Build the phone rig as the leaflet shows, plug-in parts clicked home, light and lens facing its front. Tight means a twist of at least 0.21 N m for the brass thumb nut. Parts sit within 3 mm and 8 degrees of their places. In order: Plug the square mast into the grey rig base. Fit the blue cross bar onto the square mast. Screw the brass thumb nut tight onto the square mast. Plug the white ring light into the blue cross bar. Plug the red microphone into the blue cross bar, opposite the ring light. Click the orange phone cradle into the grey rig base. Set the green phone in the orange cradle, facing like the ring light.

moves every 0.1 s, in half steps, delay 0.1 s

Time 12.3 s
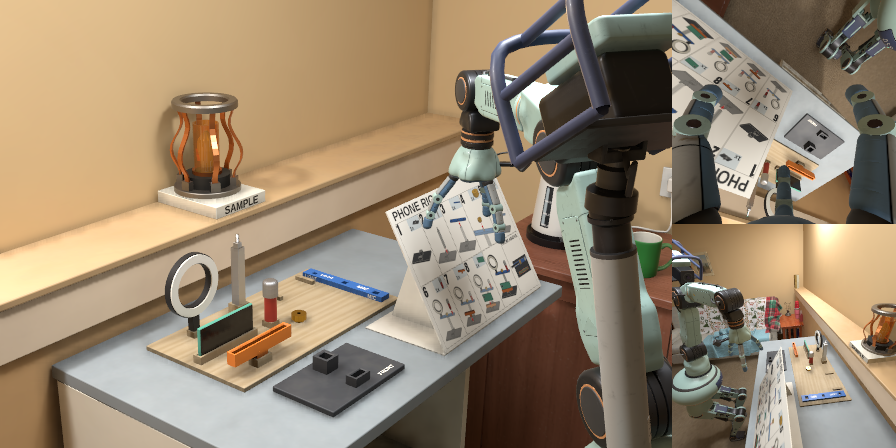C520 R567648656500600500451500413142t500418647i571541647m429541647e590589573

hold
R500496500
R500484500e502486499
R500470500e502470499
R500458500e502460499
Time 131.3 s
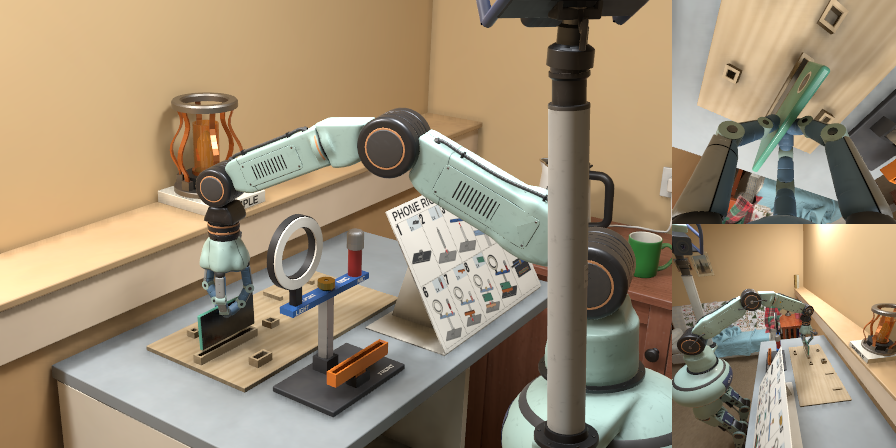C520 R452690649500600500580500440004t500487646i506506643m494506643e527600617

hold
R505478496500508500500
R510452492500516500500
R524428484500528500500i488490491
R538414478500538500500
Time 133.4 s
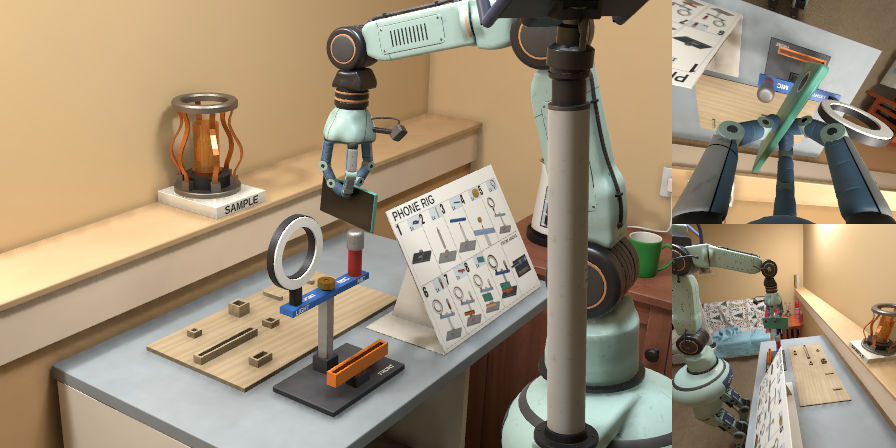C520 R513626639496600496414495449004t500487646i506506643m494506643e589550594

R574522453497566497500
R560544441497568497500
R541562436494566496500
R523574439494564496500
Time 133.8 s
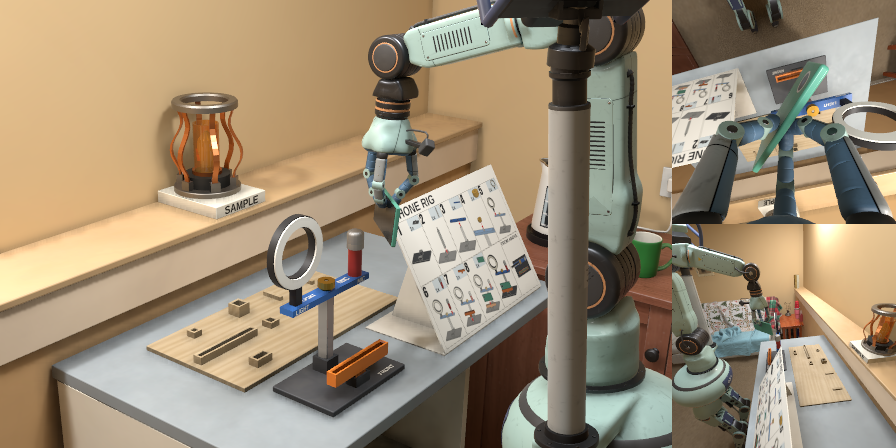C520 R528633628495600496400495497004t500487646i506506643m494506643e601548585

R506584446497560497500
R494592453497556497500i489489491m512488490
R480594463497552497500
R471596475497548499500
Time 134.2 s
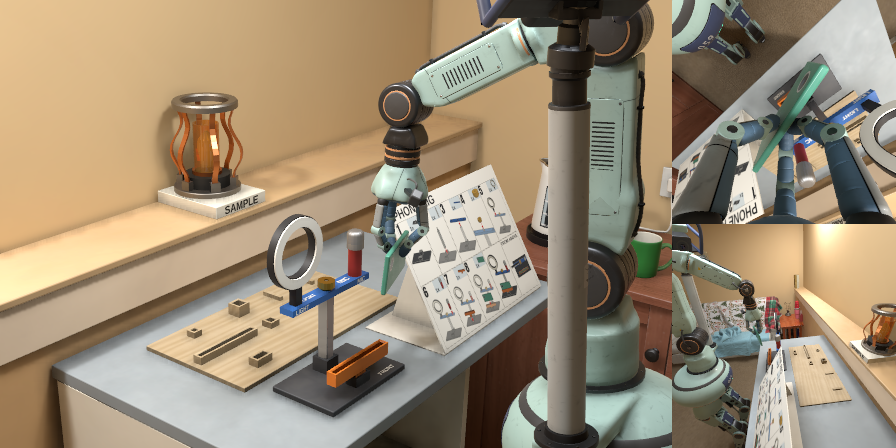C520 R528652617496600495408498539004t500487646i506506643m494506643e597548588

R460594492497536499500
R455590505497526499500
R456574514
R462554518501504502500
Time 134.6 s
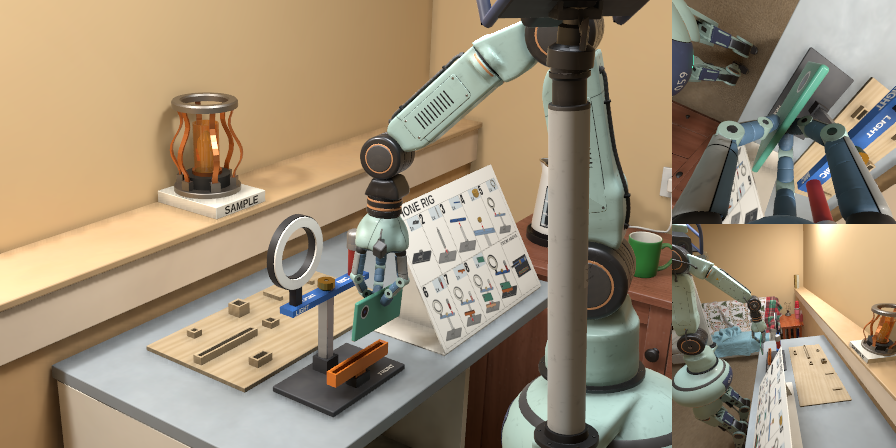C520 R520672616496600495421500561004t500487646i506506643m494506643e579552596

R474534517
R486518512
R493508505
R496504502
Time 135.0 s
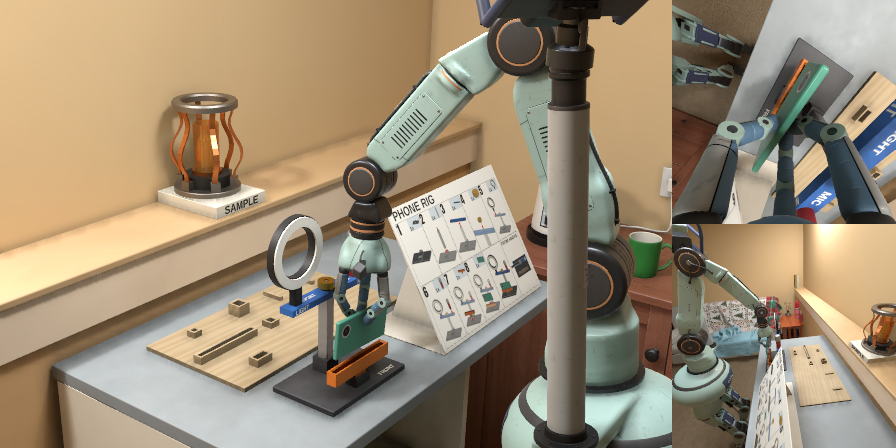C520 R515678619495600495421499561004t500487646i506506643m494506643e573554599

R498500501
Rt500517490i490489491m511488490
hold
hold
R501502502
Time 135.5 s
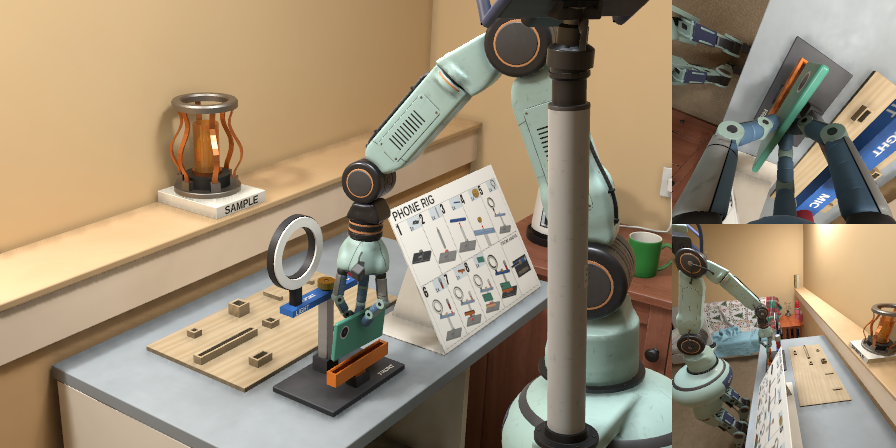C520 R514679619495600495421499561004t500487646i506506643m494506643e573554599

R501506502
R501508502498500501500
R501510502
R503510501
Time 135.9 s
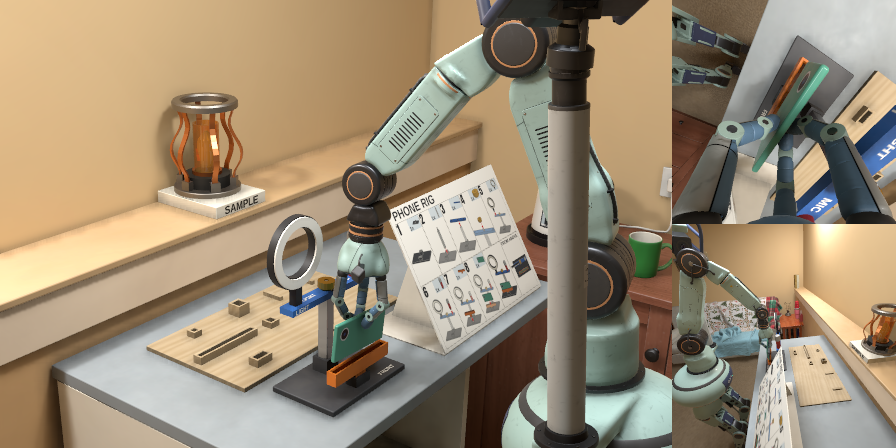C520 R514681619495600495421499561004t500487646i506506643m494506643e571555600

R500510500
R500510500
R500512500
R501510502
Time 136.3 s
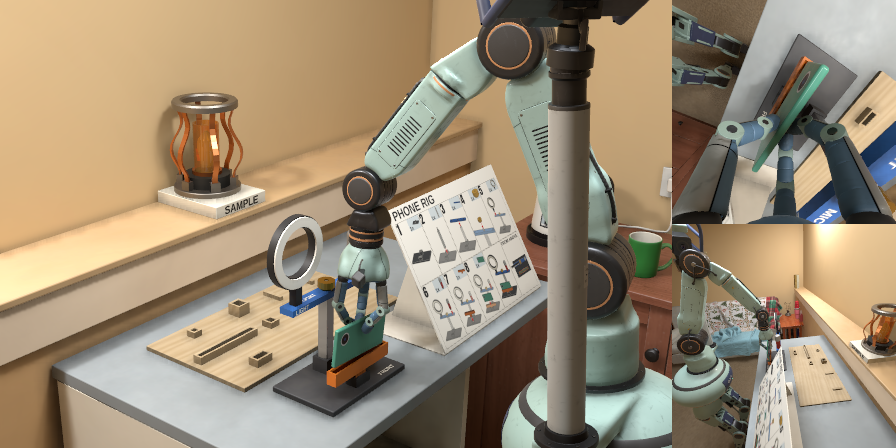C520 R515683619495600495421499561004t500487646i506506643m494506643e570556600

R502506504t500518490i490488492m510487491
R503504503
R503502501502502499500
R499502498506502498500
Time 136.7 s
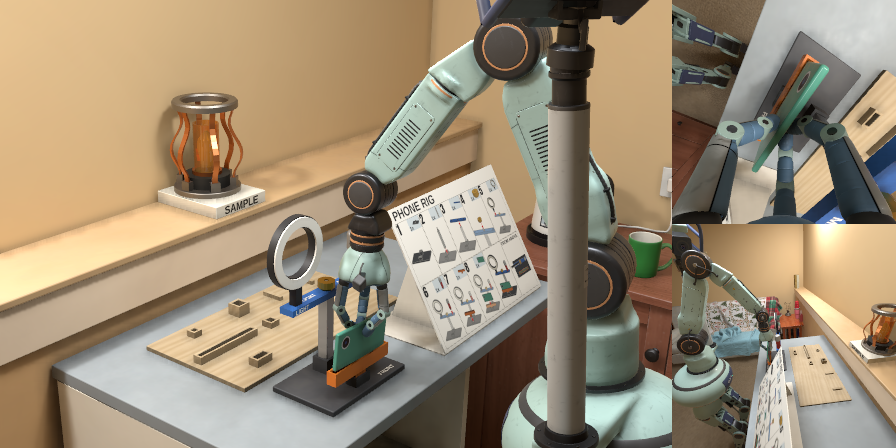C520 R515684620495600495421499562004t500487646i506506643m494506643e569556601

R497504497507500495500
R496506495507500495500
R497506497
R499508498502500499500
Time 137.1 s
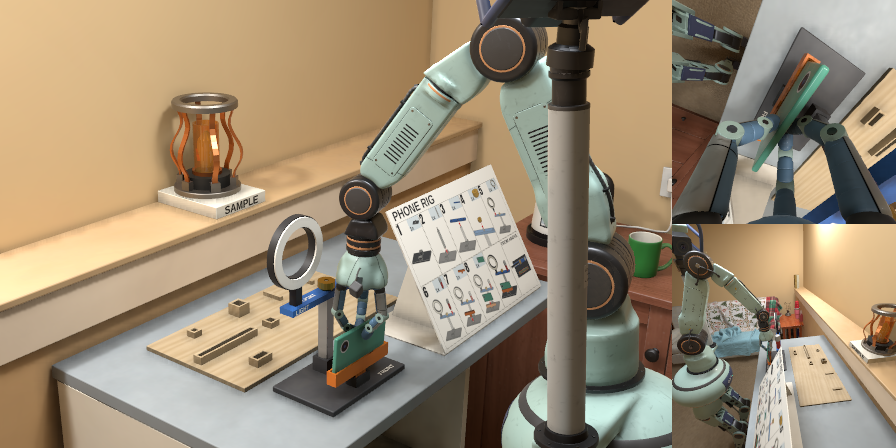C520 R514686619498600499421499562004t500487646i506506643m494506643e567557600

R502508499
R500508500
R499510498
R499510498
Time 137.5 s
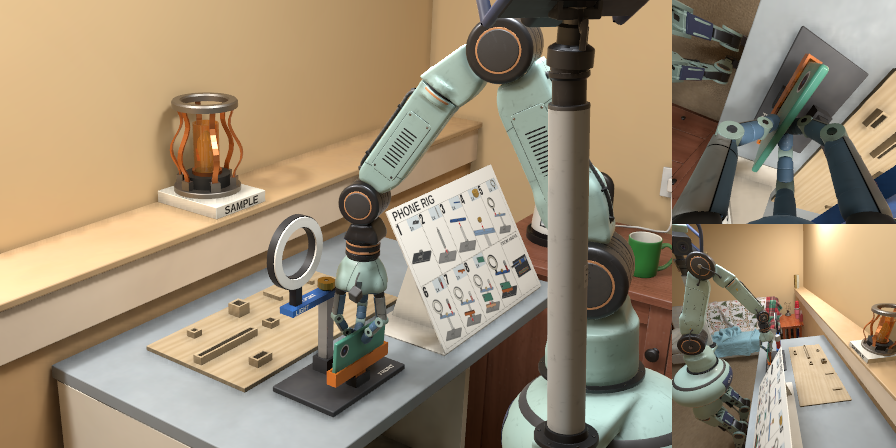C520 R514688619498600500421499562004t500487646i506506643m494506643e566558601

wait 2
Rt500517490i490490492m511489491
Rt500508496i496494497m505494496
Rt500499500i501500500m499500500
R500498500t500498500i502501500m498501500
Rt500496500i504502500m496502500
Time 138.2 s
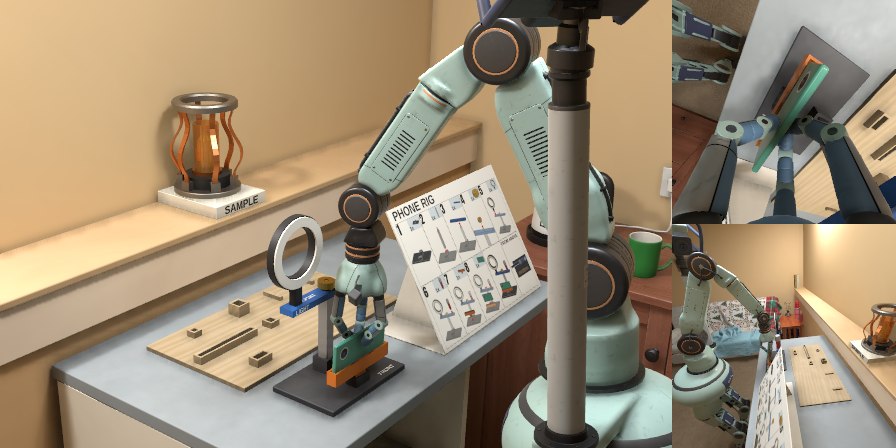C520 R514688619498600500421499562007t500485647i507507643m493507644e565558601

Rt500493500i508503501m492503501
Ri511504502m489504502
Rt500496500i509503503m490503503
Rm495502502
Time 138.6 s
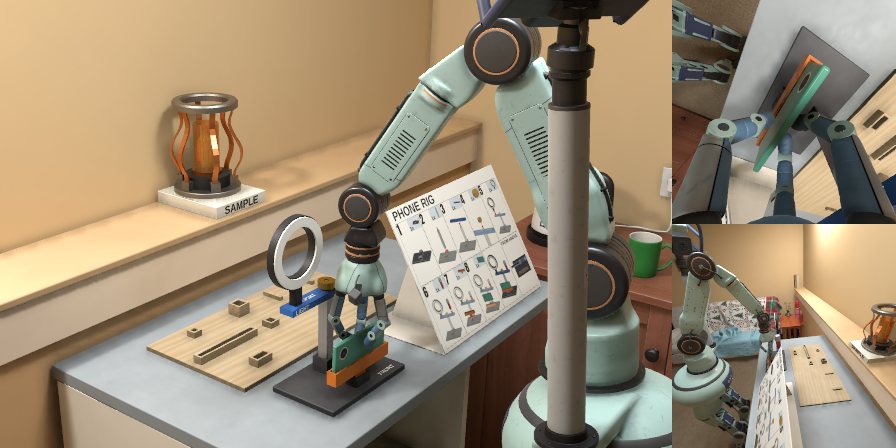C520 R514688619498600500421499562024t500478647i517510645m483511645e565558601

Rm498500501
hold
R500494500t500490500i509505500m491505500
R500480500t500479500i519510500m481510500
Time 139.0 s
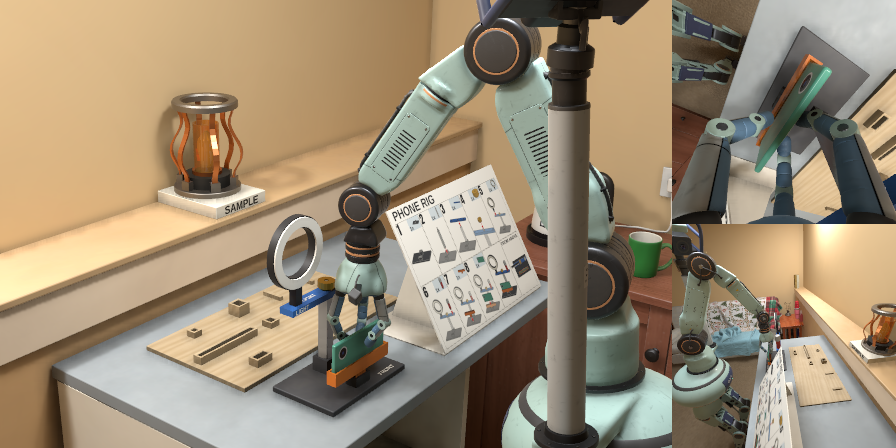C520 R514688619498600500421499562030t500476646i520512646m480512646e566558601

R502464499
R506448498i512507500m488507500
R514438492
R530436483
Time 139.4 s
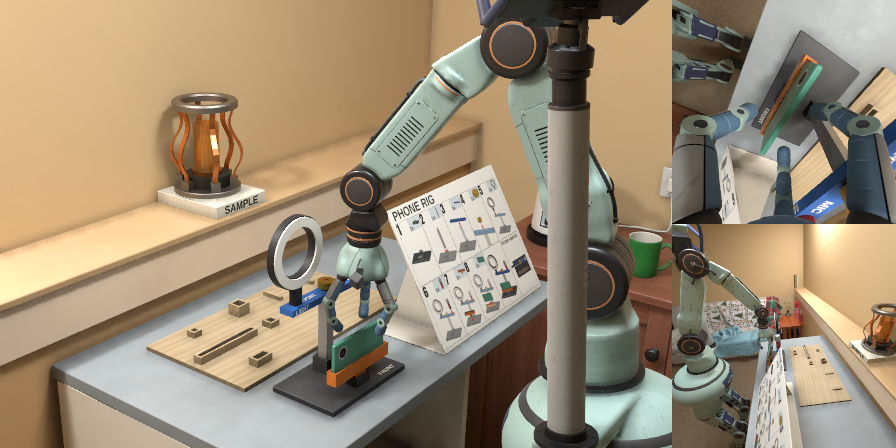C520 R516677618498600500421498562068t500457646i536521646m463521646e574554597

R546440475
R556446468
R556456468
R545470473
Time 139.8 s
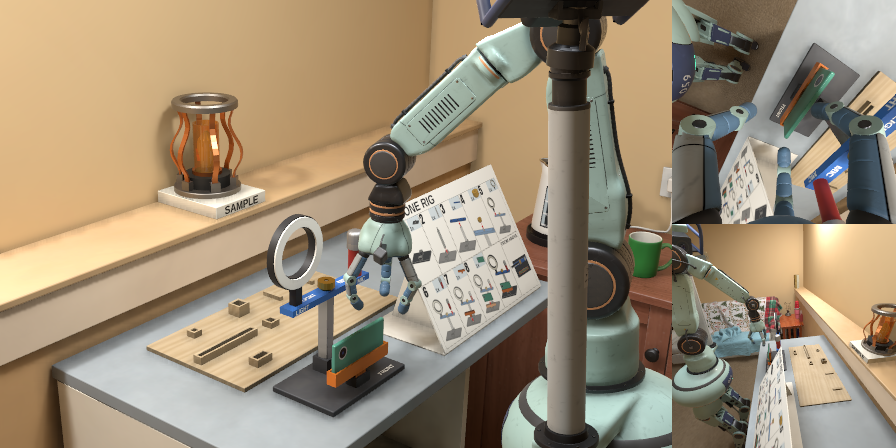C520 R527666612497600500421498562069t500457646i537522646m463521646e592549590

R531482481
R517492489
R509496494
hold
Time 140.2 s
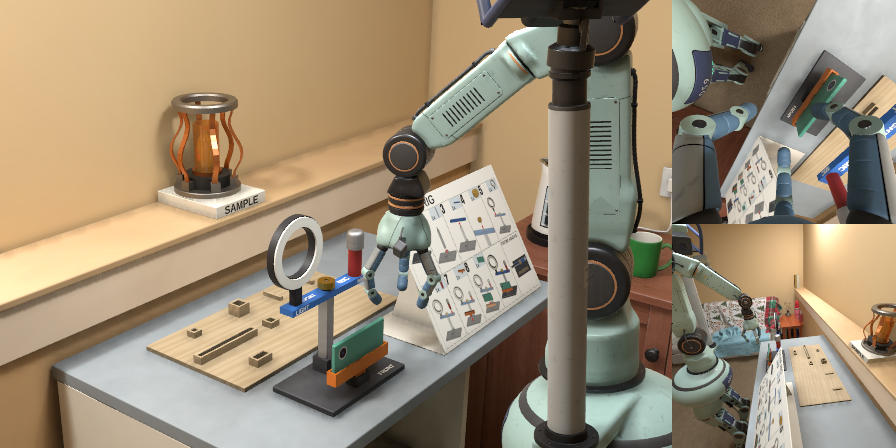C520 R532663609498600500421498562069t500457646i537522646m463521646e598548588

hold
hold
hold
hold
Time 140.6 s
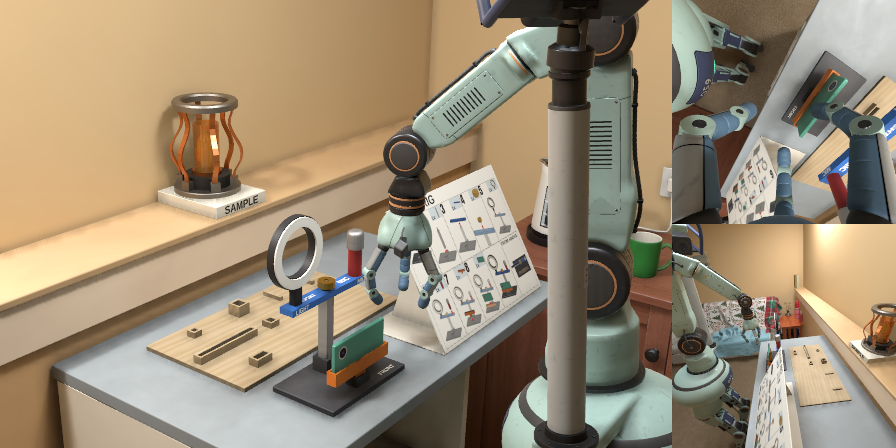C520 R532663609498600500421499562069t500457646i537522646m463521646e598548588

hold
hold
hold
hold
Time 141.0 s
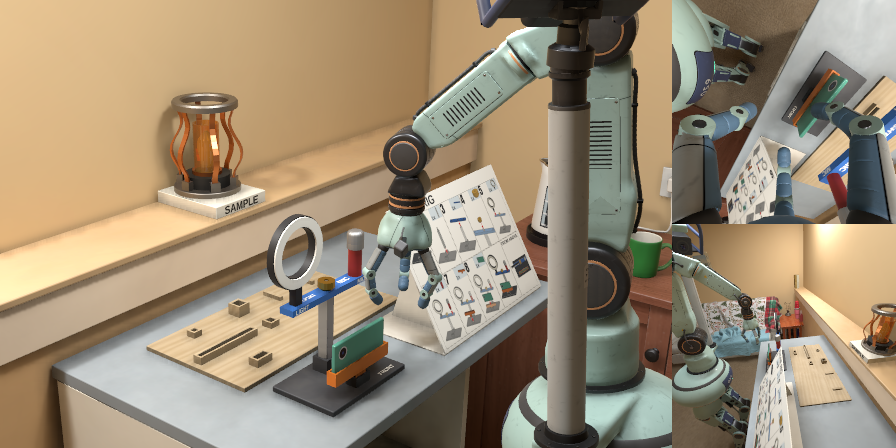C520 R532663609498600500421499562069t500457646i537522646m463521646e598548588

done
